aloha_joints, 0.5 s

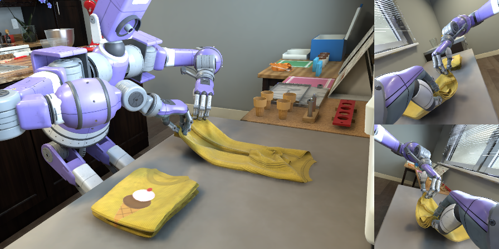R joints 124 70 -91 135 93 -33 7, 413 -67 92, -2 36 -93, 52 80 29, 0, tips 16 43 122, 21 58 125, 4 57 125, -13 53 122. L joints 107 68 -73 137 85 -39 14, 410 55 93, -1 -36 -93, -53 79 -30, 2, tips 16 -40 122, 21 -57 124, 4 -58 125, -13 -55 122. Torso joints 252. Base. Camera 885 -795 442, -48 80 -36, 86 50 -5
[1.872, 1.184, -1.266, 2.392, 1.475, -0.682, 0.244, 0.02, 0.016, -0.040, 0.122, 0.021, -0.057, 0.124, 0.004, -0.058, 0.125, -0.013, -0.055, 0.122, 2.158, 1.227, -1.584, 2.362, 1.619, -0.576, 0.119, 0.00, 0.016, 0.043, 0.122, 0.021, 0.058, 0.125, 0.004, 0.057, 0.125, -0.013, 0.053, 0.122, 0.252, 0.000, 0.000, 0.000]

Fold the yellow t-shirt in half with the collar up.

[1.935, 1.142, -1.190, 2.315, 1.431, -0.733, 0.530, 0.00, 0.016, -0.043, 0.121, 0.021, -0.056, 0.123, 0.004, -0.058, 0.124, -0.013, -0.055, 0.122, 2.220, 1.190, -1.514, 2.289, 1.552, -0.608, 0.441, 0.00, 0.017, 0.056, 0.117, 0.020, 0.046, 0.121, 0.005, 0.053, 0.123, -0.013, 0.052, 0.122, 0.252, 0.000, 0.000, 0.000]
